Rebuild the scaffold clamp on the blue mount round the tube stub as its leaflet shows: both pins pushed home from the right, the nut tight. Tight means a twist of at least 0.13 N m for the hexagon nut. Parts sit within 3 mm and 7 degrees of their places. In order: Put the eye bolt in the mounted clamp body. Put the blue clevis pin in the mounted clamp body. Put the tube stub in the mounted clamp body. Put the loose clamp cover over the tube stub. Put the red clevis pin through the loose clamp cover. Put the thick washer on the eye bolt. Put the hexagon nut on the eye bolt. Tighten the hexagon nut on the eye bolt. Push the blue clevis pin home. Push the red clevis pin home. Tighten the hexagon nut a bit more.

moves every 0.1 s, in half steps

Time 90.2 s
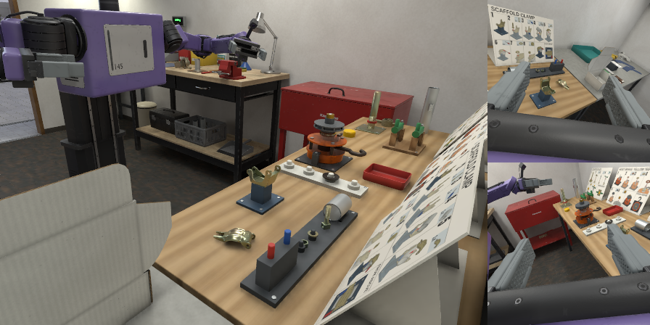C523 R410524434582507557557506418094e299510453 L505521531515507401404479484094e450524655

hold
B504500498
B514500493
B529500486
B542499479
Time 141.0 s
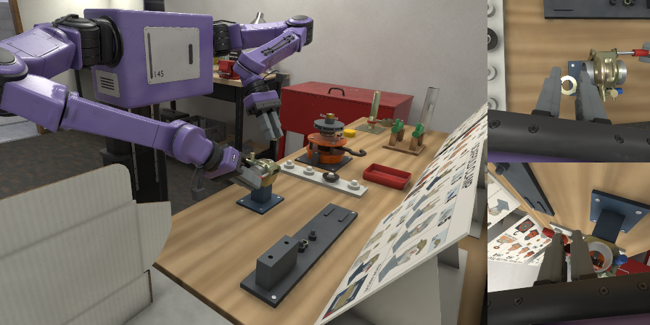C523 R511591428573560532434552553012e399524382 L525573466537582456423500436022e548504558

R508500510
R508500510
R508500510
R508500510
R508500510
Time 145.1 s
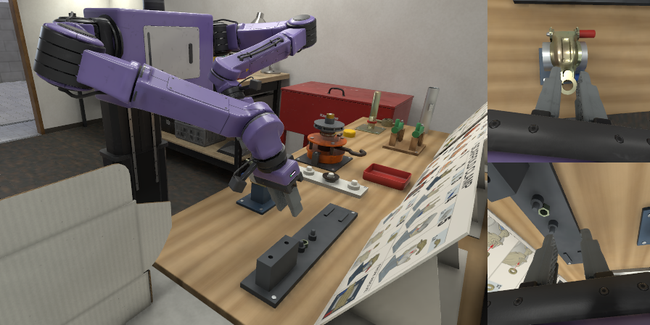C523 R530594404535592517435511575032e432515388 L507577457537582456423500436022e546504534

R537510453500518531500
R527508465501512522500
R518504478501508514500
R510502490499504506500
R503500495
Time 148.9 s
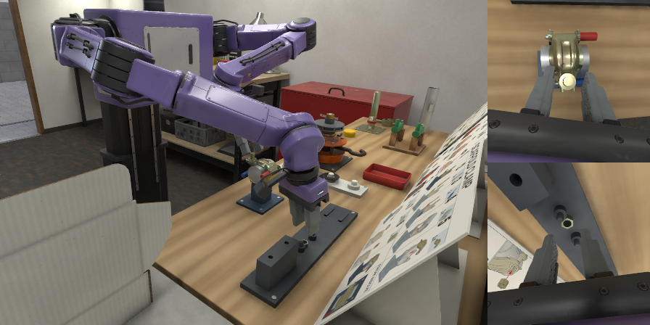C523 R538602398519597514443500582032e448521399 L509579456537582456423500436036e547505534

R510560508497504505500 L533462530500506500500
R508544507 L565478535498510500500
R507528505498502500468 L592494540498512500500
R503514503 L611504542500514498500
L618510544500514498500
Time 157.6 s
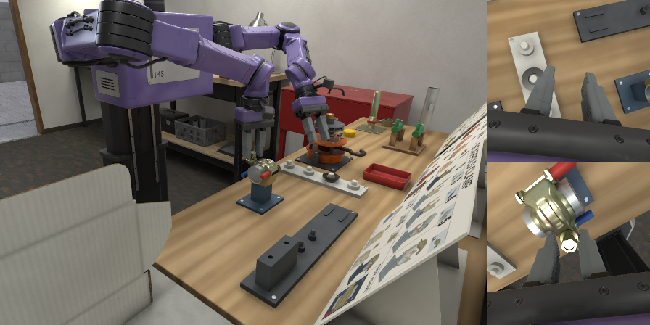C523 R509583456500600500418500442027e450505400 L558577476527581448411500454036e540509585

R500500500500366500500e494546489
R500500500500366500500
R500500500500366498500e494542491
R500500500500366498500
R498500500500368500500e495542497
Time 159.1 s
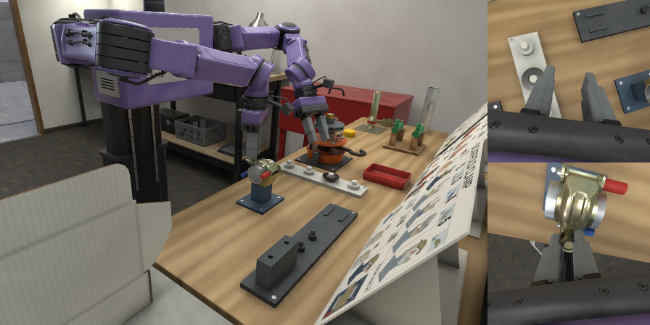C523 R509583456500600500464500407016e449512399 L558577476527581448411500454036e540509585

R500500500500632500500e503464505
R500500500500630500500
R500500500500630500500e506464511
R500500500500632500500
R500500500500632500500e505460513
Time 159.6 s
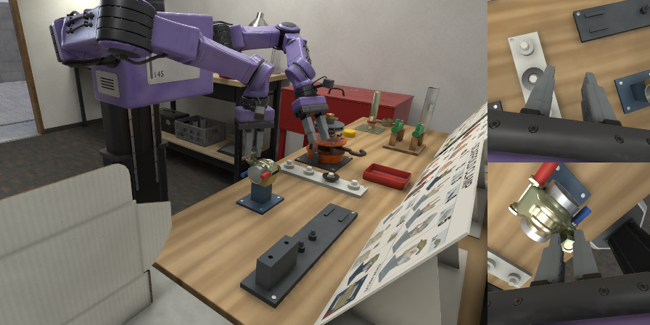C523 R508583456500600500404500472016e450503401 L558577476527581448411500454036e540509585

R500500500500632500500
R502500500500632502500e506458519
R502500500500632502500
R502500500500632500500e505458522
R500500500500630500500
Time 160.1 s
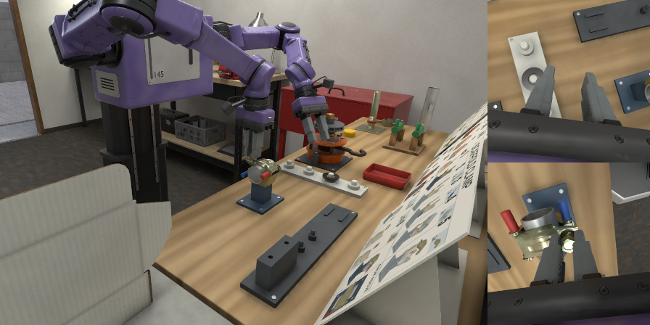C523 R509583456500600500434499575016e451493405 L558577476527581448411500454036e540509585

R500500500500630500500e503456526
R500500500500632500500
R500500500500632500500e506454538
R500500500500632500500
R500500500500630500500e505456542
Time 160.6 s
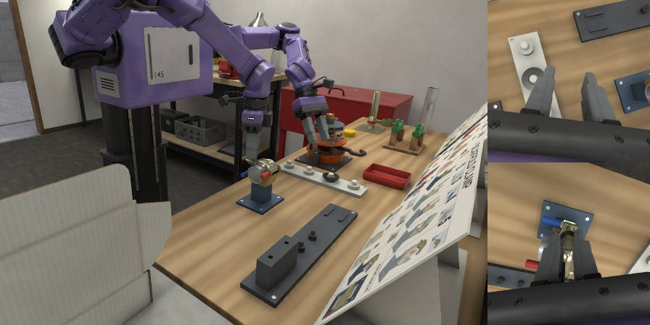C523 R508583456500600501529499596016e452482413 L558577476527581448411500454036e540509585

R502500500500632500500
R502500500500632500500e507458550
R502500500500626500500
R500500500500596500500
R500500500500562500500
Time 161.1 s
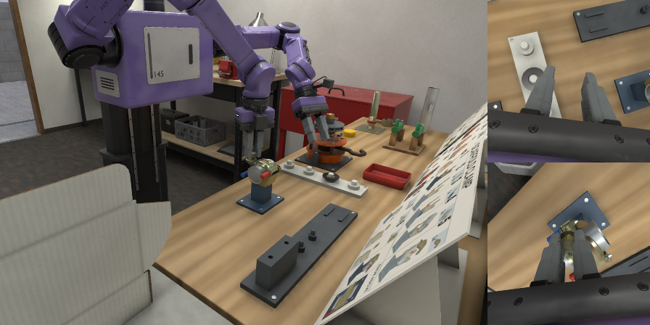C523 R509583456500600501593500535016e454473424 L558577476527581448411500454036e540509585

R500500500500530500500
hold
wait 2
R500500500500500500511
R500500500500492500500
R500500500500454500500e498518474
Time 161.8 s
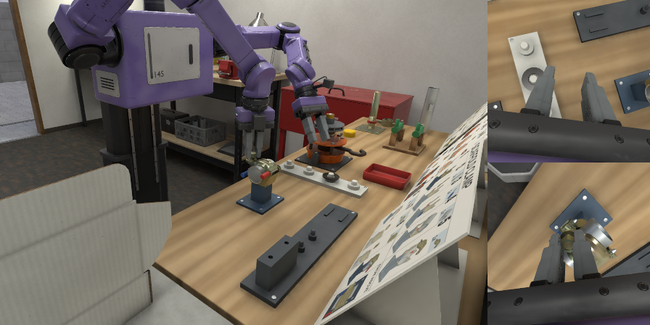C523 R509583456500600501596500528016e454472426 L558577476527581448411500454036e540509585

R500500500500410500500
R500500498500378498500e494542442
R500500498500368498500
R500500500500366498500e495548446
R500498500500366500500
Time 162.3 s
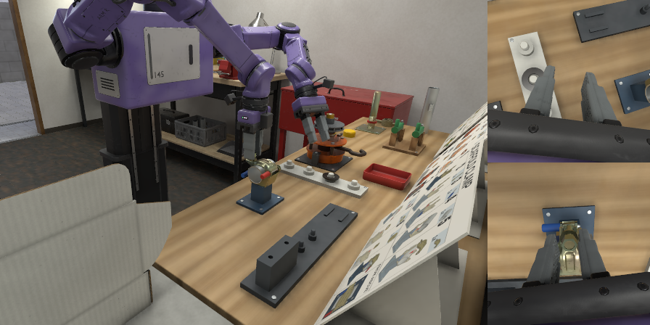C523 R509583456500600500542499591027e453480415 L558577476527581448411500454036e540509585

R500500500500366500500e494552454
R500500500500366500500
R500500500500366500500e494552464
R500500500500366498500
R500500500500366498500e494550471
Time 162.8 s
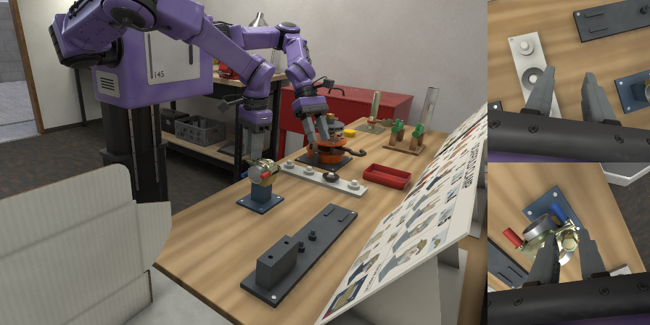C523 R509583456500600501442499581027e451491406 L559577476527581448411500454036e540509585

R500500500500366498500
R500500500500366500500e495548478
R500500500500366500500
R500500500500366500500e497548484
R500500498500366498500
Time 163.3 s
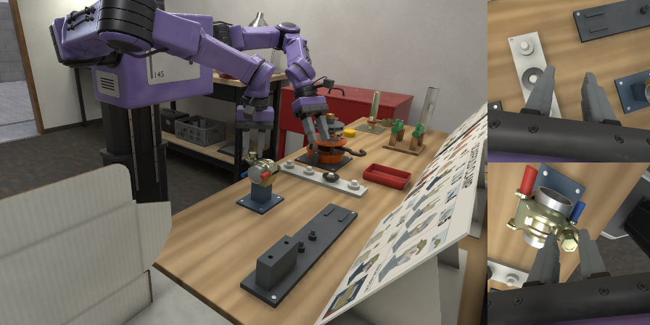C523 R509583456500600501400500490027e450501401 L559577476527581448411500454036e540509585

R498500500500366498500e495548487
R498500500500366498500
R500500500500366500500e494548489
R500500500500366500500
R500500500500366500500e494540493
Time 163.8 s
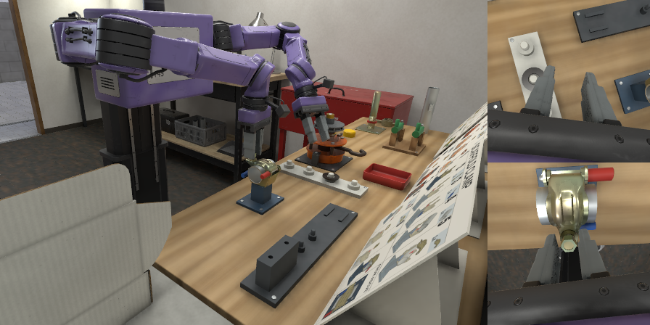C523 R509583456500600501449500414027e449511399 L558577476527581448411500454036e540509585

R500500500500366498500
R500500500500366498500e493544495
R500500500500370498500
R500500500500388500500
R500500500500414500473e496524499
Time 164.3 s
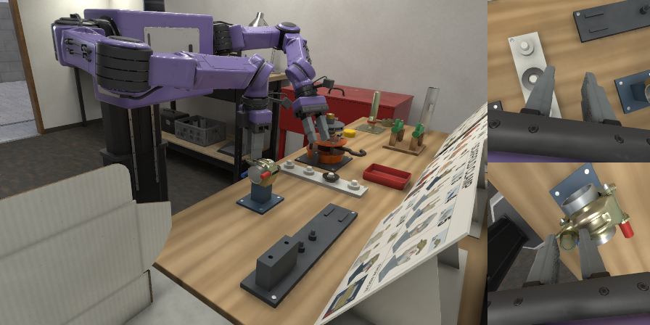C523 R509583456500600500555500416027e448519398 L558577476527581448411500454036e540509585

R500500500500450500500
R500500500500488500500
R500500500500542500500
R500500500500590500500e504476501
R498500500500622500500
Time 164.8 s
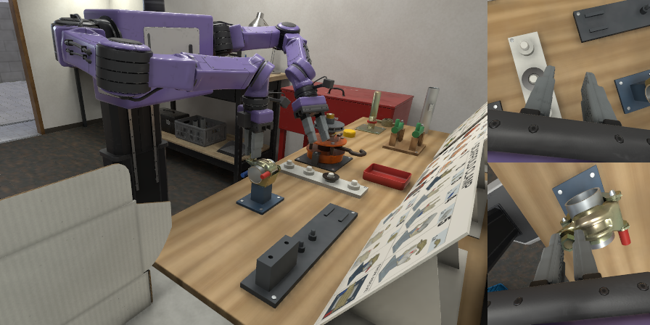C523 R509583456500600500552500415016e448519398 L558577476527581448411500454036e540509585

R500500500500632500500e504464501
R500500500500634500500
R500500500500634502500e508464507
R500500500500634502500
R500500500500634500500e503464505
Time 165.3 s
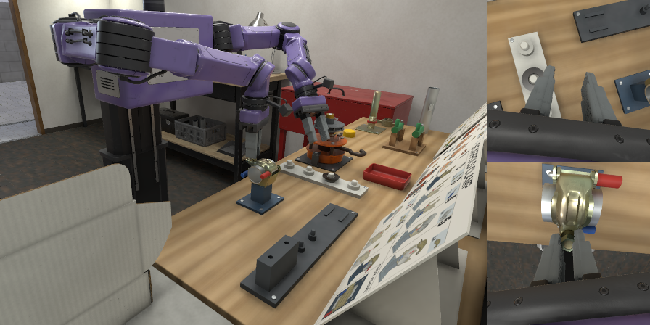C523 R509583456500600500453500412016e449510399 L559577476527581448411500454036e540509585

R500500500500634500500
R500500500500634500500e504462509
R500500500500636500500
R500500500500636500500e505458513
R500500500500634500500
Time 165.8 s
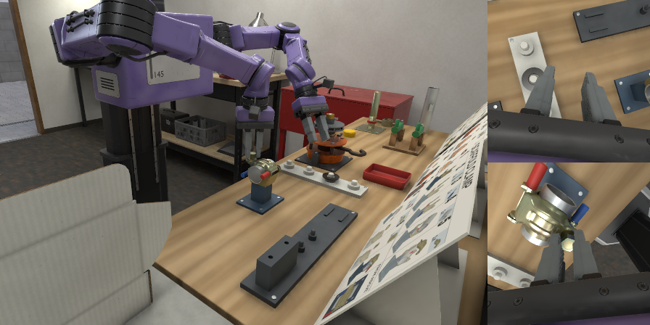C523 R509583456500600500400500497016e450501402 L558577476527581448411500454036e540509585

R500500500500634500500e506458519
R500500500500634500500
R502500500500634500500e507458525
R502500500500634500500
R502500500500634500500e506456529
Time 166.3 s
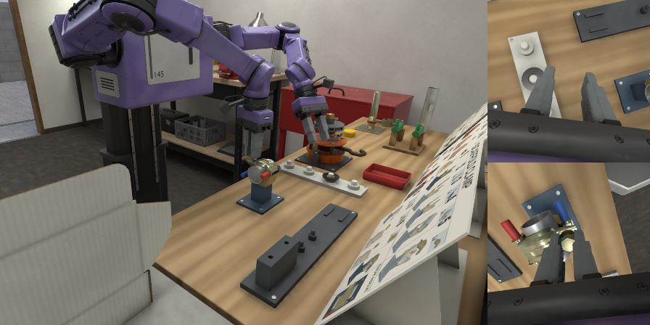C523 R508583456500600500447500585016e451491407 L558577476527581448411500454036e540509585

R500500500500634500500
R500500500500634500500e506454536
R500500500500634500500
R500500500500634500500e505454544
R500500500500634500500
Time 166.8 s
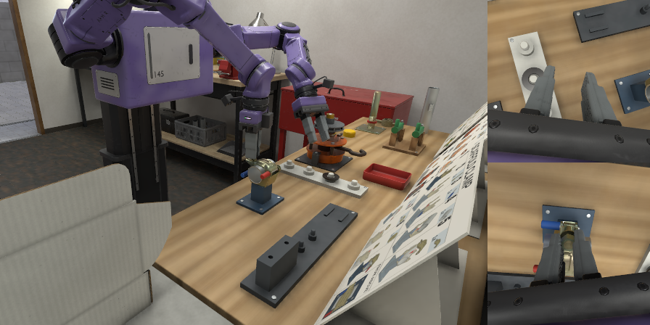C523 R508583456500600501547500588016e453480415 L558577476527581448411500454036e540509585

R500500500500630500500e505458550
R502500500500612500500
R502500500500586500500
R502500500500550500500
hold
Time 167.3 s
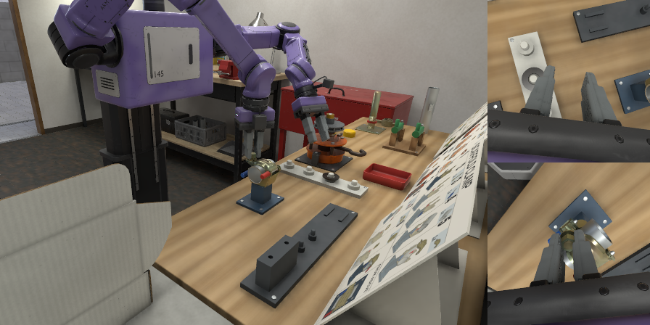C523 R509583456500600501596500529016e454472425 L558577476527581448411500454036e540509585

hold
hold
R500498500500500498511
R500498500500492498500
R500500500500452500500e497518474
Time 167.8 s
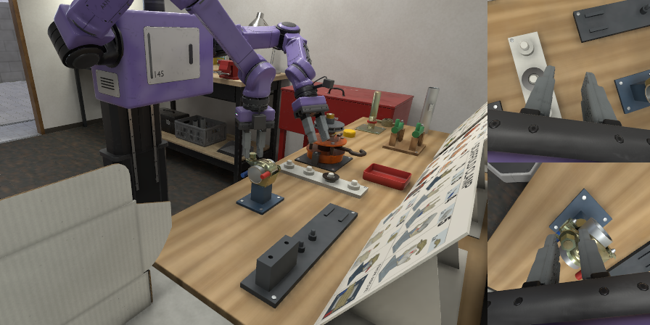C523 R509583456500600501596500528027e454472425 L559577476527581448411500454036e540509585

R500500500500408500500
R500500498500378500500e496544442
R500500498500370498500
R498500498500368498500e495550446
R500500500500366500500
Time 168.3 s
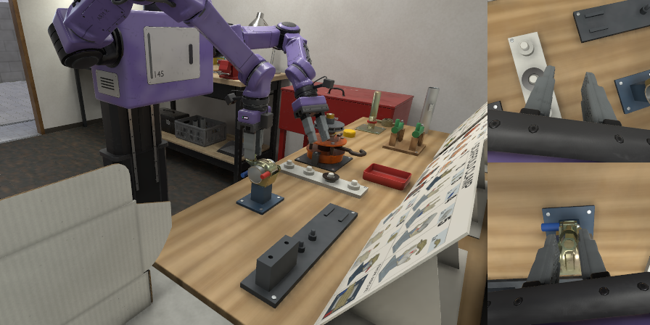C523 R509583456500600501542499591027e453480414 L559577476527581448411500454036e540509585

R500500500500366500500e495552458
R500500500500366500500
R500500500500366498500e495550466
R500500500500366498500
R500500500500366498500e494552471
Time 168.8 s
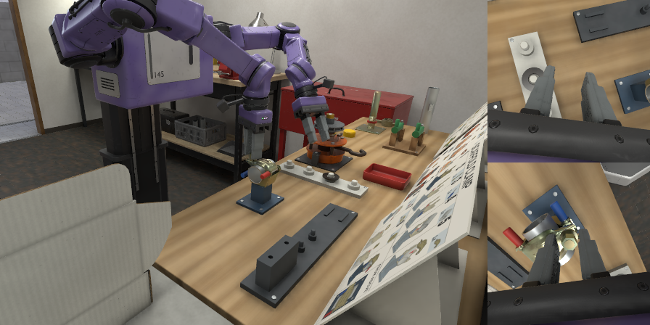C523 R509583456500600501442500581027e451492406 L559577476527581448411500454036e540509585

R500500500500366500500
R498500500500366500500e495550478
R500500500500366500500
R498500500500366498500e494546483
R500500500500366498500
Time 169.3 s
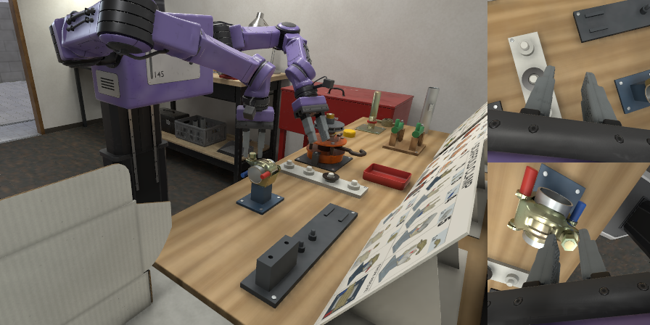C523 R509583456500600501400500491027e450502401 L559577476527581448411500454036e540509585

R498500500500366498500e493548485
R500500498500366498500
R500500500500366500500e496546493
R500500500500366500500
R500500500500366500500e495542497
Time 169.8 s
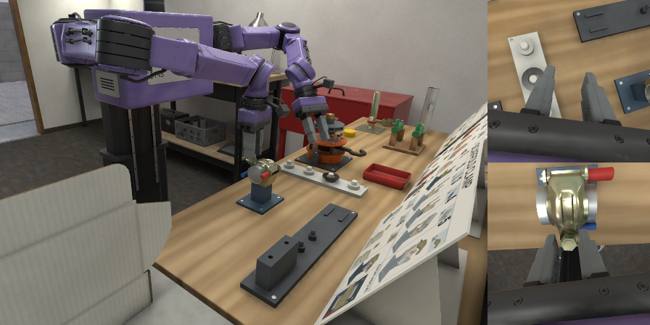C523 R509583456500600500458500409027e449512399 L558578476527581448411500454036e540509585

R500500500500366498500
R500500500500366498500e493542495
R500500500500370498500
R500500500500388500500e493534497
R500500500500414500473
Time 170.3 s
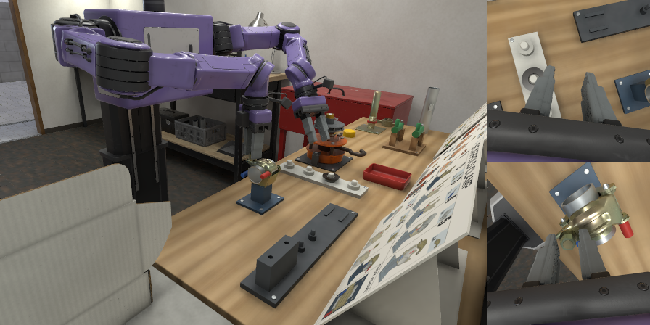C523 R509583456500600500555500416027e448520398 L558577476527581448411500454036e540509585

R500500500500450500500
R500500500500486500500
R500500500500542500500e502494502
R500500500500592500500
R500500500500622500500e507466503
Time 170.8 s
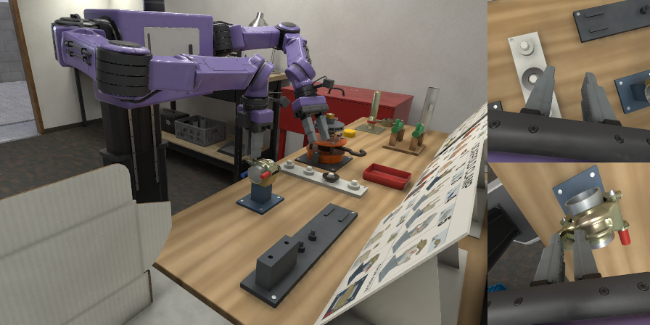C523 R509583456500600500552500415016e448520398 L558577476527581448411500454036e540509585

R500500500500632500500
R500500500500634500500e502462502
R500500500500634500500
R500500500500634500500e503464503
R500500500500634500500
